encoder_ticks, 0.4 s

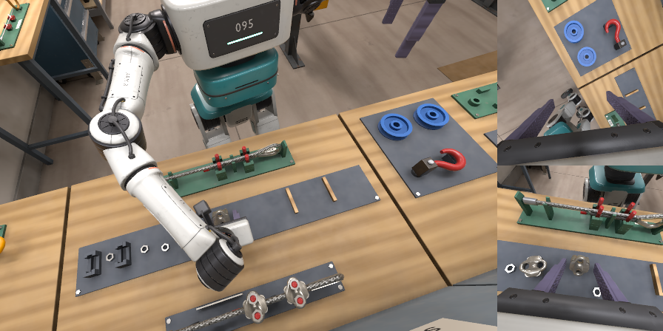R joints 91 24 -107 46 -62 107 -150, 485 -240 35, -54 8 -84, 14 99 0, 68. L joints 144 66 -105 110 -56 115 -70, 326 327 300, 0 0 -100, 88 -47 0, 128. Torso joints 341. Base. Camera 683 -216 646, -46 16 -87, 42 91 -5
3082,2319,830,2576,1348,3267,345,68,3691,2802,853,3300,1410,3355,1256,128,341,0,0,2048

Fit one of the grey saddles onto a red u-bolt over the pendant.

3081,2321,831,2580,1348,3265,347,28,3691,2802,853,3300,1410,3355,1256,128,341,0,0,2048
